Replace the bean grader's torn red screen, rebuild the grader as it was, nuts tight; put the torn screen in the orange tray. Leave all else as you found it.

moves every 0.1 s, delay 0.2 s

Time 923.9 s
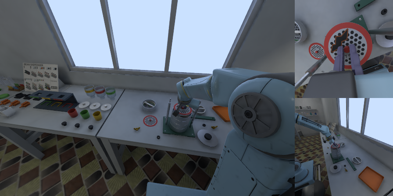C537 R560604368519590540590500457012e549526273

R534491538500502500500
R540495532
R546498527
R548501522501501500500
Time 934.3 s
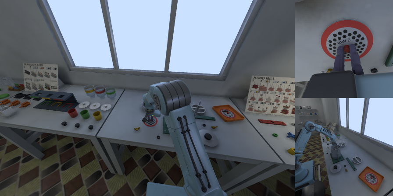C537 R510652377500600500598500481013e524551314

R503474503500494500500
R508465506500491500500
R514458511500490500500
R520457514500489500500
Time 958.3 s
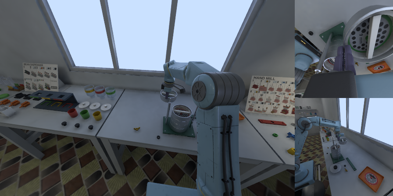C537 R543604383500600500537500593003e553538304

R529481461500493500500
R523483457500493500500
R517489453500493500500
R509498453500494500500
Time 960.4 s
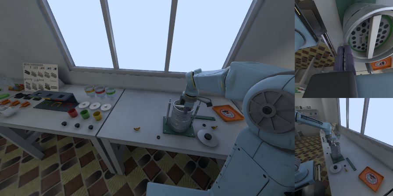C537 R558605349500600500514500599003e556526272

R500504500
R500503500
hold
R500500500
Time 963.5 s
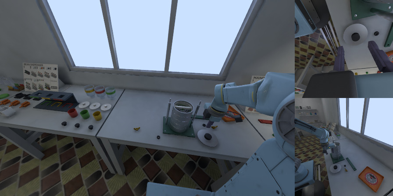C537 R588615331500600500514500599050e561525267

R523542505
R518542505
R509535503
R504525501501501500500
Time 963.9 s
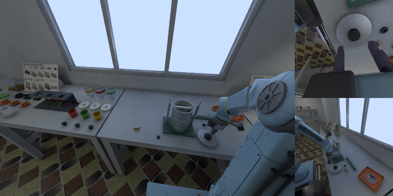C537 R599633333500600499514501599050e569530282

R501512500
hold
R500500500
hold
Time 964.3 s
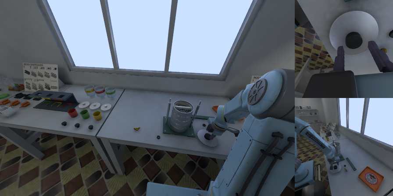C537 R601642333500600500515500599050e572531286

R500501500
R500507501
R500514501
R501516502
R501512503
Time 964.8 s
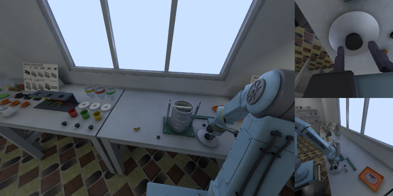C537 R601645334500600500515500599050e573533288

R501507502
hold
hold
hold
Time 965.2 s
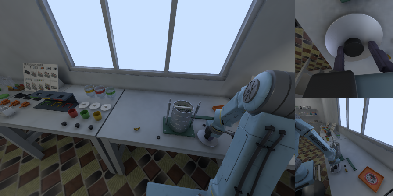C537 R601649335500600500515500599050e574534291

R500500500500500499460
R500500500500500499460
R499500500500500500460
R500500500500500500460
hold
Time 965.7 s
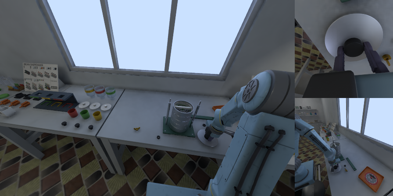C537 R601649335500600500515500599039e574534291

R500500500
R500497500
R500492500
R499482500
R497470499
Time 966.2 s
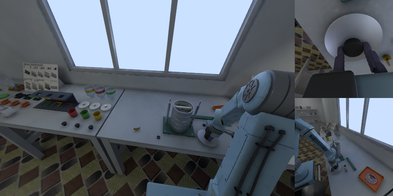C537 R601648334500600500515500599039e573533290

R494460497
R489453495
R483451493
R478453491499499501500
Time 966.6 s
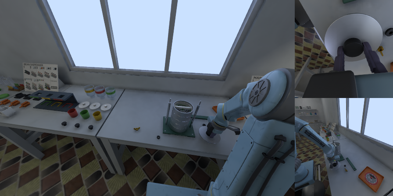C537 R599634334501600500515499599039e567528278

R473455490
R469457491
R465460493
R462462497
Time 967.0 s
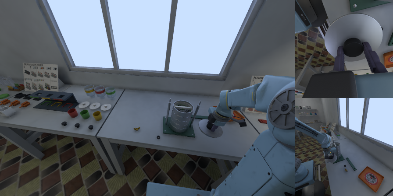C537 R589614330500600500515500599039e558524262

R461465505
R461468514
R465475526
R470481538
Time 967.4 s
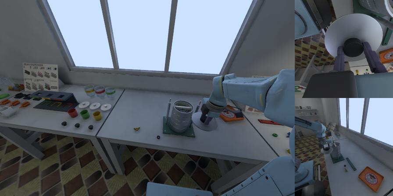C537 R573597330500600500515500599039e554524254

R478491546
R485501549
R491510544
R496518531
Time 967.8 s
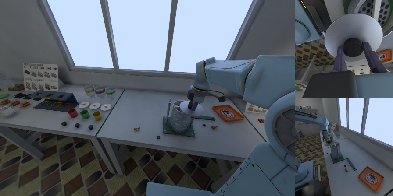C537 R561591347500600500515500599039e556525270

R499517517
R501511506
R501505501
hold
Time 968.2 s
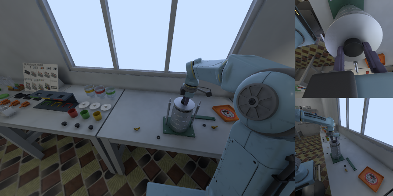C537 R559597359500600500515500599039e557528279

hold
hold
R500501499
R500503499
R500505499
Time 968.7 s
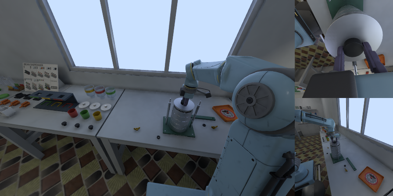C537 R560598358500600500515500599039e557528279

R500505500
R500505500
R500505500
R500500500
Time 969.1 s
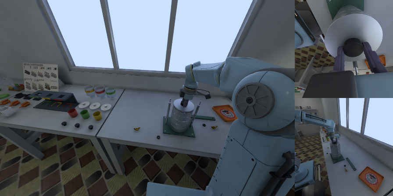C537 R559600358500600500515500599039e558528280

R500499500
hold
hold
hold
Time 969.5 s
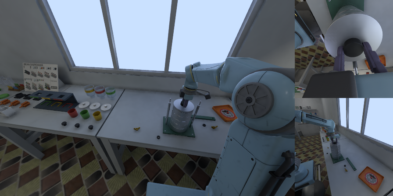C537 R559600358500600500515500599039e558528280

hold
R500500501
R500501502
R499501501
hold
R499500498
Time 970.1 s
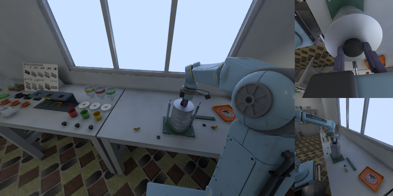C537 R559600359500600500515500599039e558528280

R499500498
R500499498
R501499498
R502500499
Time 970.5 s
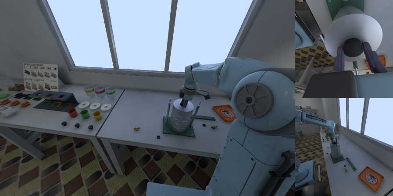C537 R559600358500600500515500599039e557528279

R502500501
R502500502
R501499502
R500499502
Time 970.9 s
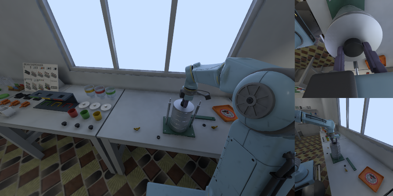C537 R560600358500600500515500599039e558528280

R499500501
R499501500
R499501499
R499501499
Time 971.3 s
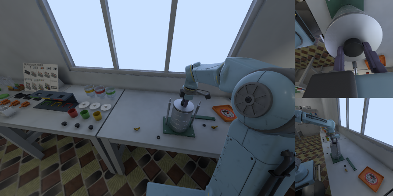C537 R560600359500600500515500599039e558528280

hold
hold
hold
R500500500
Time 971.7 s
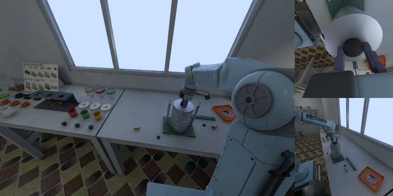C537 R559601358500600500515500599039e558528280

R500502500
R500504500
R501504500
R500502500
R500501499
hold
